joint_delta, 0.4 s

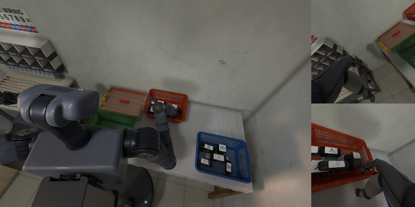R joints -1 21 3 131 -8 -108 49, 407 -357 890, -2 1 -100, 62 -79 -2, 56, tips 15 12 124, 23 83 125, 7 83 125, -10 40 66, -21 39 60. L joints 52 119 -54 132 99 -43 9, 360 411 1073, 0 0 -100, -98 20 0, 96, tips 15 12 123, 21 -106 124, 4 -106 125, -13 -107 122, -28 -104 102. Torso joints 720. Base. Camera -150 -250 1780, 60 -2 -80, -1 -100 2

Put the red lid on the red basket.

R601454360433471509483501t500500500i500500500m500500500r500500500l501500499 L500500499500500501500500 B500500500
